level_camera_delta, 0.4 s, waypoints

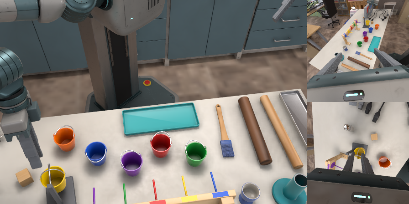R -294 702 370, 7 96 -28, -24 29 92, 26. L 385 524 659, -61 61 -51, -62 4 78, 128. Camera 881, 0 79 62, 100 0 0

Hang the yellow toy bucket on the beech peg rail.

R503546486500498500500 L500500500500500500500
